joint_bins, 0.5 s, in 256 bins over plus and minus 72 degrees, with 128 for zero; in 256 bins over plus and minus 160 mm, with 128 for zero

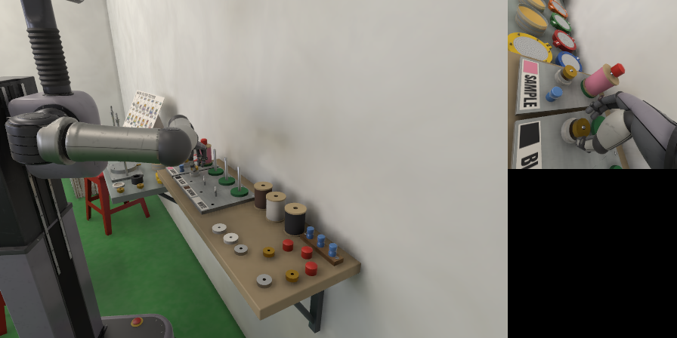R joints 84 4 85 104 -123 -58 46, 357 233 45, 0 0 -100, 46 89 0, 37, tips 7 13 104, 20 62 105, 5 62 105, -8 34 55. Torso joints 763. Base. Camera 491 -834 462, 7 92 -38, 100 -7 -1

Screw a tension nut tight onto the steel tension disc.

127 122 129 119 129 129 125 96 131 132 128 128 128 128 128 128 128 128 128 128 129 128 128 128
